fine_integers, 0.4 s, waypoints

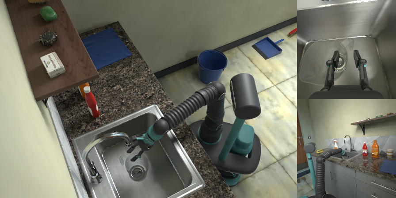R 440 507 875, 52 53 -67, 68 -73 -5, 41. Camera 131 1019 2213, 21 -54 -82, -95 -32 -3
43985,50734,87458,-24240,-9288,-10540,4115

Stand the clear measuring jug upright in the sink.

43999,50671,87721,-24241,-9288,-10539,5020
